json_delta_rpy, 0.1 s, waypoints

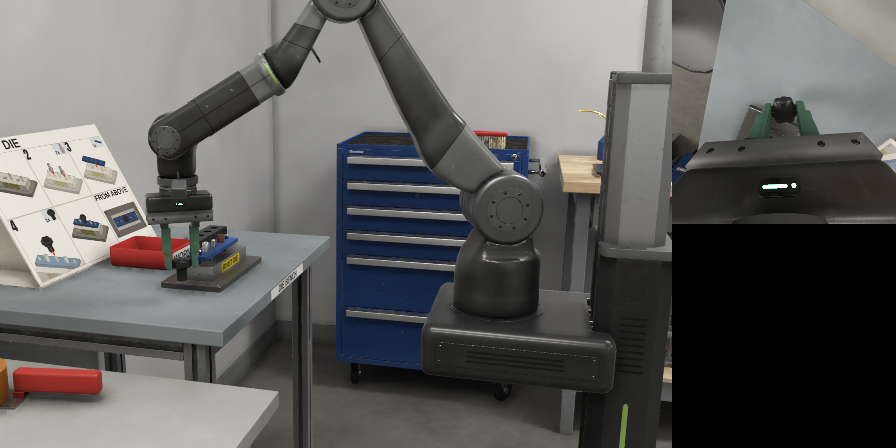R 601 103 71, 0 0 -100, 84 54 0, 33. Base. Camera 9 1271 428, 25 -94 -22, -97 -26 0

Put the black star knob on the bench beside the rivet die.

{"arm": {"position": {"x": -0.1, "y": -0.4, "z": -20.9}, "rotation": {"roll": -0.1, "pitch": -0.4, "yaw": -2.5}, "grip": 0.22}, "base": {"forward": 0.5, "left": -0.6, "turn_left": 0.1}}
